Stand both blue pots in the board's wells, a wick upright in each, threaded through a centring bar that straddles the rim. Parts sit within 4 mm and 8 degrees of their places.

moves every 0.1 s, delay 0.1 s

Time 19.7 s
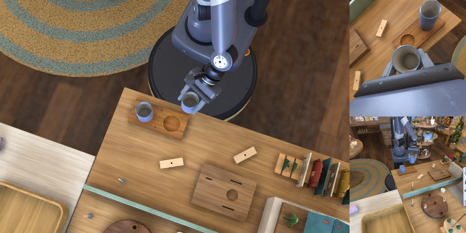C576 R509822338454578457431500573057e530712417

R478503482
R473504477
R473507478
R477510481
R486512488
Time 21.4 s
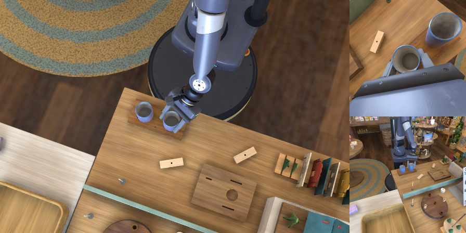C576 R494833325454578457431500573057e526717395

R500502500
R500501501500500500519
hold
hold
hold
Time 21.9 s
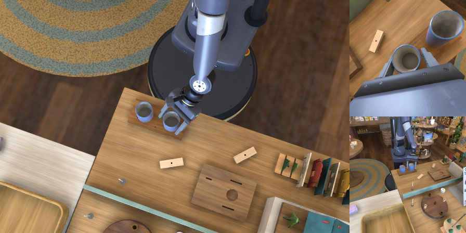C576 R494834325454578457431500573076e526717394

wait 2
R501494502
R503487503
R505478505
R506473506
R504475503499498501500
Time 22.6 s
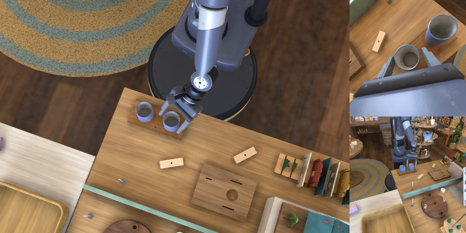C576 R496827326454578457431500573076e527714404

R500479498498496502500
R492483488497492503500
R484487479495488504460
R478493472494485505460
R475497470494484504460
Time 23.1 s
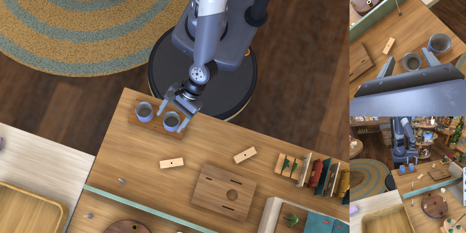C576 R492817320457573446422500562071e526714407

R474500470495485502468
R473501471496486501500
R473501472497487500500
R472498472497487500500
R471495472498488500500
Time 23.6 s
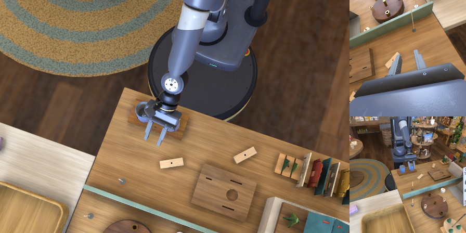C576 R478818304472567431408501539034e516717396

R470493473500489500500
R467490471501490500500
R464487469501490500500
R462487467501491499500
R462487467501493499500
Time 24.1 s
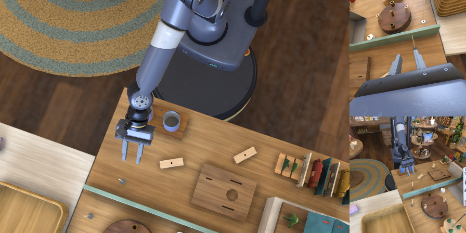C576 R463814289485567428402501521034e506722388

R461488467501495500500
R461490468501496500500
R461495469502497500500
R462498472
R466500476501500501500
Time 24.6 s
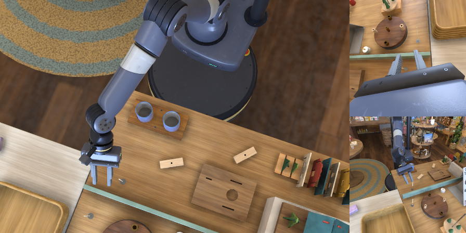C576 R440809270493571430401501511034e489739373

R472501480
R481500486
R488499492499500501500
R494499497
hold
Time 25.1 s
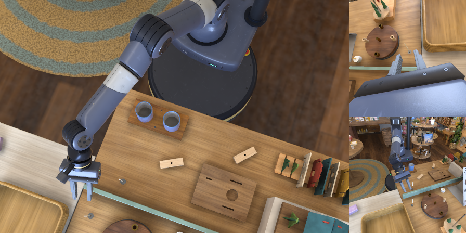C576 R428809261492571430401500511034e483749367

hold
hold
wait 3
R502504493
R504511485
R504520478
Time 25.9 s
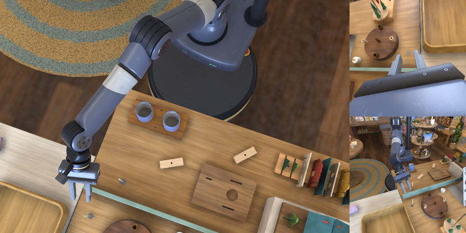C576 R429811259492571430401500511034e483752364

R503523475
R501523477
R499519482
R499513488
R500508493
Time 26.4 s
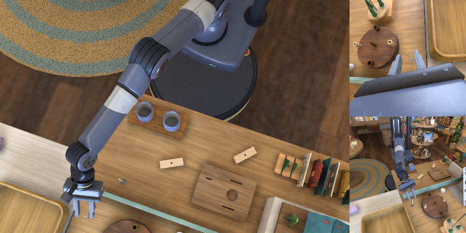C576 R429822248492571430401500511034e481764357

R500503497
hold
hold
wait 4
R500499501500500500466
hold
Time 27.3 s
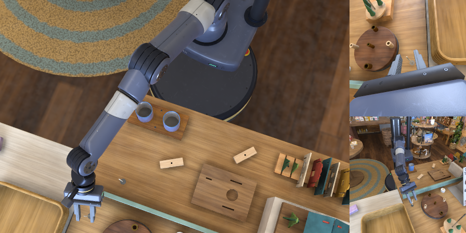C576 R429824245492571430401500511034e480768355

hold
hold
hold
hold
hold
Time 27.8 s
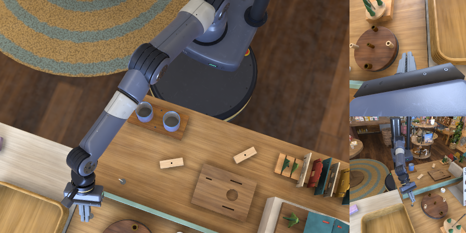C576 R429824245492571430401500511002e480768355

hold
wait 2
R500489502
R499478506500501500500
R494467516500502500500
R491464527500503500500
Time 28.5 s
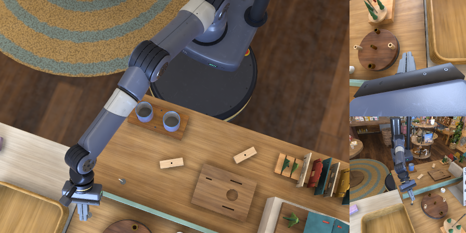C576 R429818247491571430401500512001e481765356

R488463536500504500500
R487465542500505500500
R485472546500506500500
R484477549500507500500
R484483550501507500500
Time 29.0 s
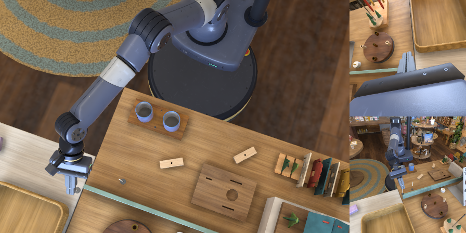C576 R421801268485570431402500521001e483746370

R484486552501507500500
R484489554500508500500
R484490554500508500500
R485492554501508500500
R486493554501508500500
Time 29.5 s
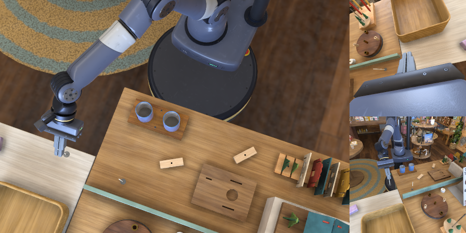C576 R411794299474571434407500537001e488729390

R487493555500508500500
R487494555500509500500
R487495555500509500500
R488496554500508499500
R488496555501509500500
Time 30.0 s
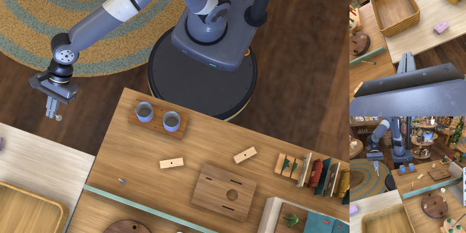C576 R404792329464570439414501551001e493722404

R488496555501509500500
R489496556500509500500
R489497555500509500500
R489497555501510500500
R490497556501510500500
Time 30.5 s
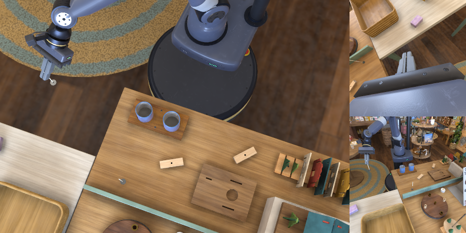C576 R397790358454571446424500565001e498718414

R491498555500510500500
R491498554500510500500
R492499549501508500500
R494498540500507500500
R496499528500505500500
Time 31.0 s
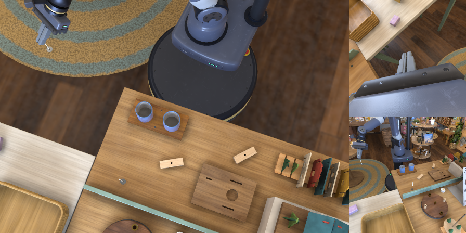C576 R393789385446570454435501576001e501716421

R497499518501504500500
R499500509
hold
R500500500
hold
hold
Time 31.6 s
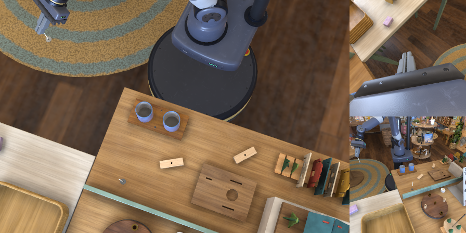C576 R392789390445571456438500578001e501716422

hold
hold
R501500499
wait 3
B500503502
B500512507
B499524513
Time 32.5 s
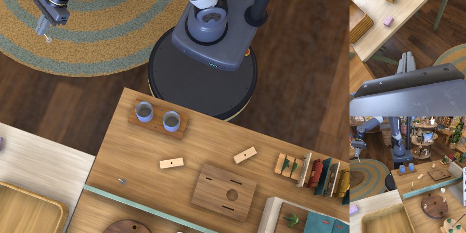C576 R393790388445571456437500578001e503716421

B498536520
B498547526
B498555530
B497560534
B496563536
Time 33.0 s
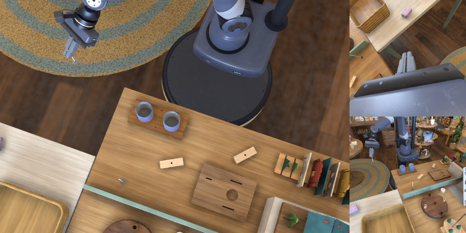C576 R423789364450571451430500571001e529716408

B496563536
B497561534
B498556531
B498549527
B498538522
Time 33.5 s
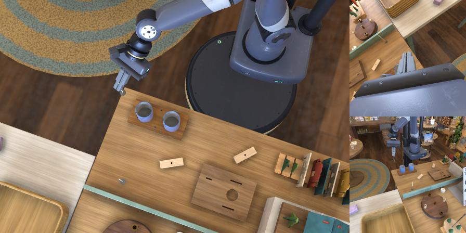C576 R462789339456571445422500562001e561716396

B499527515
B499514508
hold
hold
hold
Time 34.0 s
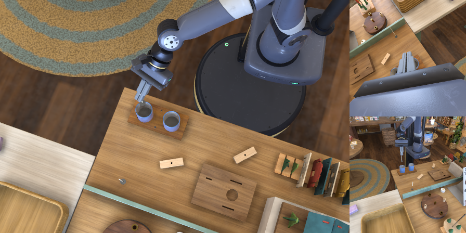C576 R472789334458571444420500560001e569716394

hold
R501500501
R505503505
R509506511
R514509517
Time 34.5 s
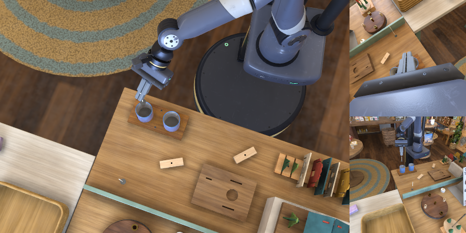C576 R473791337458571444420500560001e571716394

R516512520
R515512519
R513509515
R509506511
R506504507
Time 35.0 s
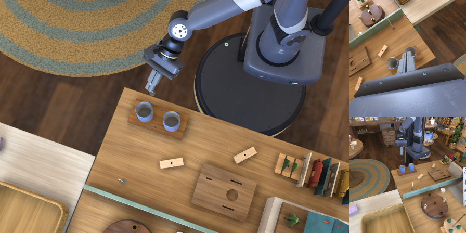C576 R480796345457571444420500560001e576714398

hold
R501501501
hold
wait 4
R495499492
R489498484
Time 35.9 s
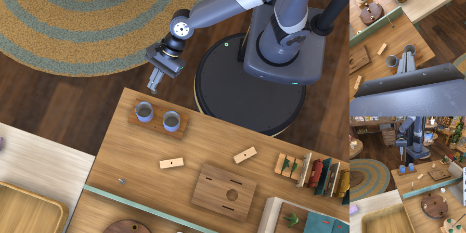C576 R481797346458571444420500560001e575714397

R484500476499499500500
R482504472
R485513477
R490522486
R496530493
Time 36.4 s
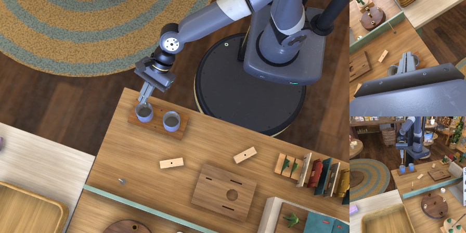C576 R473800334458571443419501559001e564718392

R499534498
R501532501
R501528501
R501520501
R500512500
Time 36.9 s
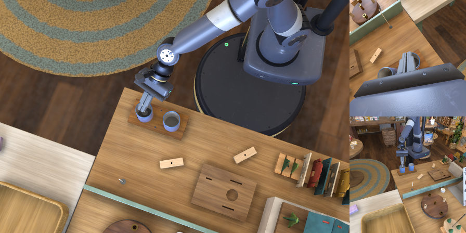C576 R472817333458570443419501559001e556722389

R500505500
R501501500
hold
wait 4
R500501501
R500503501
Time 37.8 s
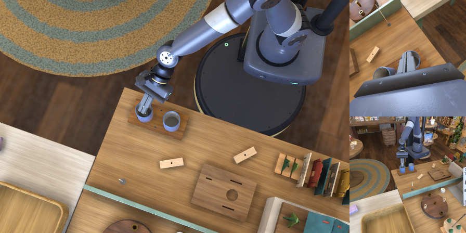C576 R472819333458570443419500559001e555722388

R500504501
R500503500
hold
hold
hold
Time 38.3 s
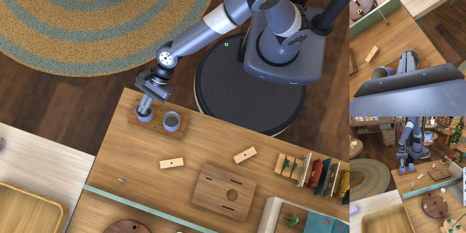C576 R472821333458570443419500559001e554723388

R501500501500500500521
hold
hold
R500499500
hold
hold
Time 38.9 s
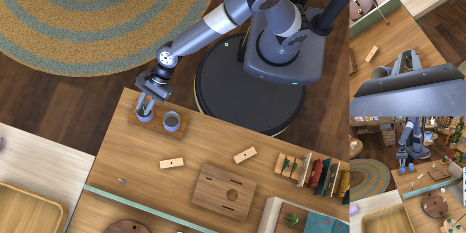C576 R472821333458570443420500559022e554723388

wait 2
R503491503
R505482506
R505475507
R504474504
R499477493
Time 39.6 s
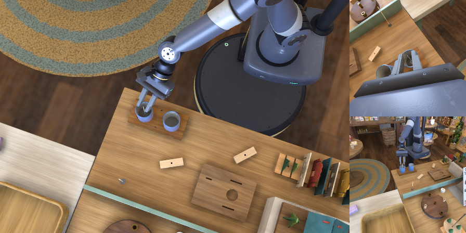C576 R473813335458570443420500559022e561719391

R493483480
R488491465
R486496455501500500512
R485500450
R486502450
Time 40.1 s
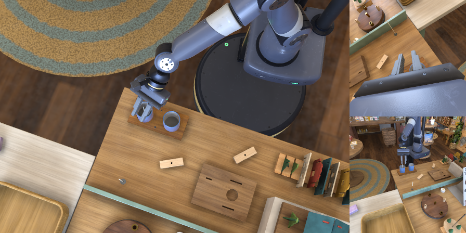C576 R468807319458571443419500559026e556723383

R487503449
R488504451
R490504458
R492503465
R495501475
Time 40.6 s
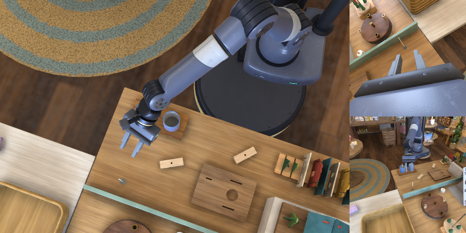C576 R462809294458571443419500559034e548733370

R497501485
R499500494
R500500499
hold
hold
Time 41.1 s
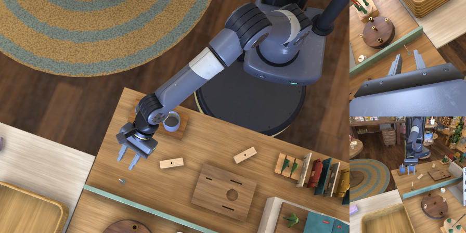C576 R461809288458571443419500559034e547735367

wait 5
R501498501
hold
hold
hold
R499505494
R497512486
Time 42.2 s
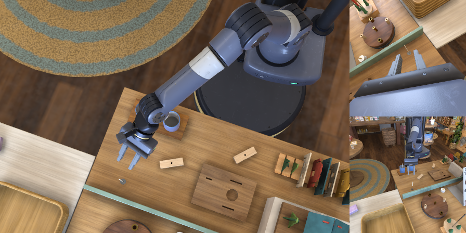C576 R461810287458571443419500559034e546735367

R493520480
R490524478
R488524480500501500500
R490520484
R493513490
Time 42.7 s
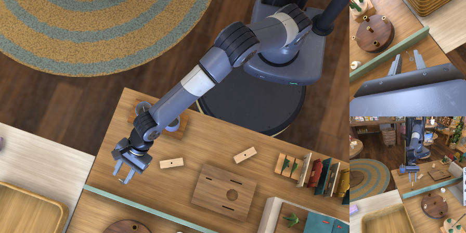C576 R455822276458571444420500560034e539747358

R496507494
R498502498
hold
hold
R501499501
hold
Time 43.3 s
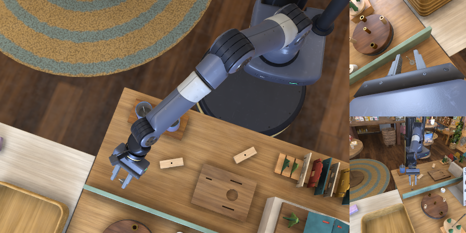C576 R454824274458571443420500560034e538749357

hold
hold
R501499500500500500466
hold
hold
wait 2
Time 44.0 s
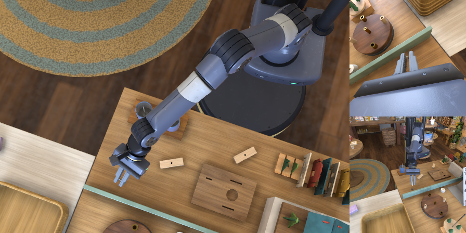C576 R454824274458571444420500560002e538749356

hold
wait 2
R501491502
R504483505500499500500
R514478514500497500500
R525480524500496500500
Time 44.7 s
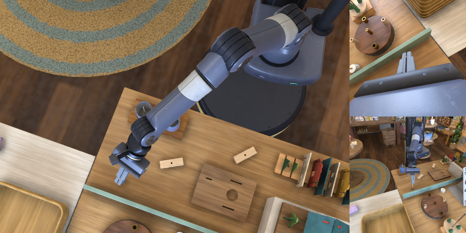C576 R455820276459571443419500559001e541744359

R532484532499496501500
R534491536498496501500
R532495533496499502500
R529498526495502503500
R525499519496505503500
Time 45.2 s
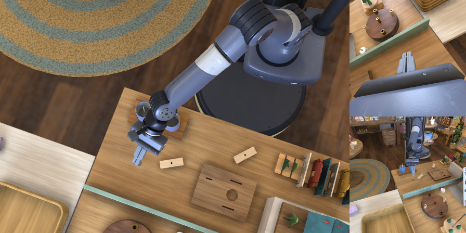C576 R472814292459567438417500555001e553729372

R521500514496507502500
R518500512496508502500
R515500511497509502500
R513500511498511501500
R512499512499512501500
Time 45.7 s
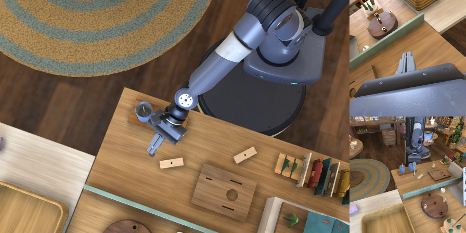C576 R481814300448561441426501567001e562723375

R510497514500512501500
R508494513501513501500
R507489512501513500500
R507483511501513499500
R508478511501514499500
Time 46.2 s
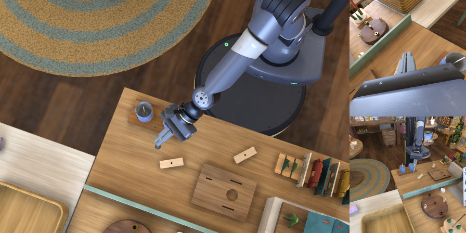C576 R486811306435560453441500581001e568720377

R509473511501514498500
R510471514501514496500
R512473520501513494500
R513483528501512494500
R512495535502512494500
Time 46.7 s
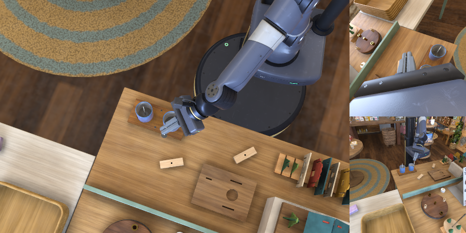C576 R492797315430566473466502594001e581715386

R508507530503509495500
R503517520502505497500
R501528510
R500534503501501500500
R500535500
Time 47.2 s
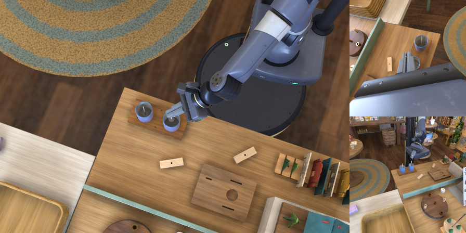C576 R495805326432571483476501597001e579715385

R500534500
R501526501
R501517500
R501508500
hold
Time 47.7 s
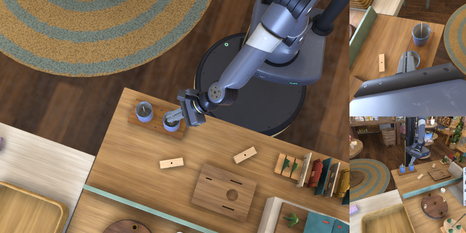C576 R495819326431571484477500597001e574718379

hold
hold
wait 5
R499499501
hold
hold
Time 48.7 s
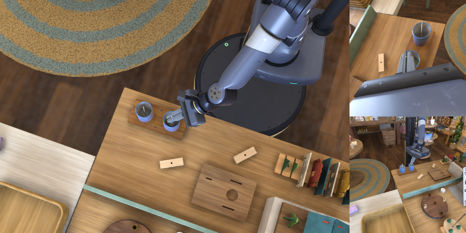C576 R494819326431571484477500597001e574718379

R500500500
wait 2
R500501501
R500503502
R500503502
R500503501
hold
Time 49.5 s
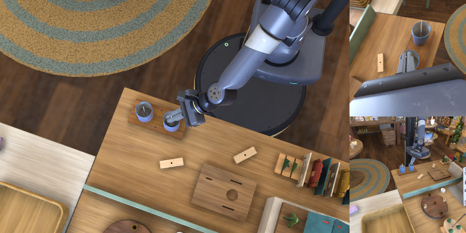C576 R494820326431571484477500597001e573718378

hold
hold
R500500501500500500521
hold
hold
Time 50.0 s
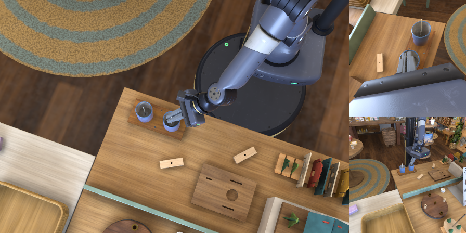C576 R494821326431571484477500597012e573718378

hold
hold
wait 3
R504491501
R508482502
R512473502
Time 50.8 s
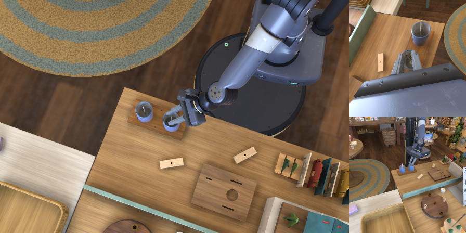C576 R496817327431571484477500597022e576717381

R516471500500501499500
R521478493500502498500
R524491484501503497500
R523507472501503496500
R520518462501502495522
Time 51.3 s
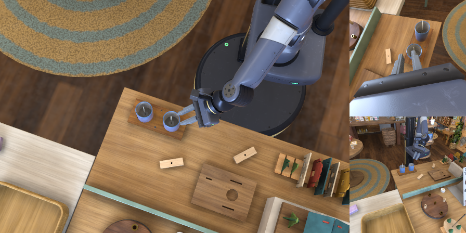C576 R507810320434574487480500598022e582715383

R516525457501502495500
R513527457500502496500
R511525461
R509520468500501499500
R506514477
